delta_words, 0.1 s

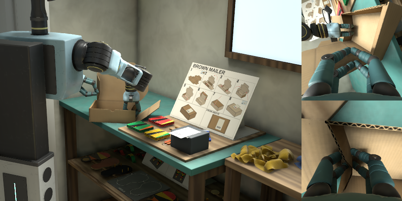R -86 693 2067, 2 100 1, -100 2 -2, 0, tips 19 -10 131, 19 3 129, -19 4 129, -19 -10 131. L -270 582 2112, 86 52 3, -52 86 1, 0, tips 19 4 130, 19 -8 131, -19 2 126, -19 12 132. Base. Camera 1561, 0 28 96, 100 -2 0

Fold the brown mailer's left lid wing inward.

R left 4 down 12 tipleft 1t500524487i500473480m500473481r500535478 L right 15 down 2 away 12 tipnear 2 cw 1 tipright 1t500497499i500510497m500499502r500485496 B500500499
